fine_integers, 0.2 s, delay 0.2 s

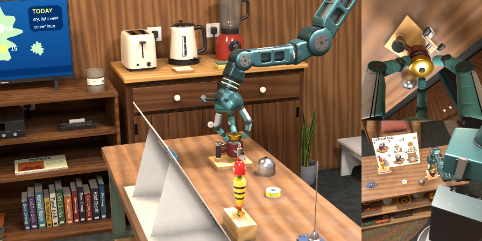R 471 273 104, -13 -14 -98, -69 -70 19, 50, tips 0 -32 153, 28 16 153, -30 17 152. Base. Camera 116 2051 697, 28 -92 -29, -96 -28 -3
47072,27333,10412,27377,-11241,-1073,4955,0,-3216,15251,2834,1636,15254,-2974,1717,15222,0,0,0

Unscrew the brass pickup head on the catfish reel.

47060,27314,10409,27373,-11239,-1077,3086,0,-3316,15251,2659,1535,15181,-2370,1399,15327,15,0,0
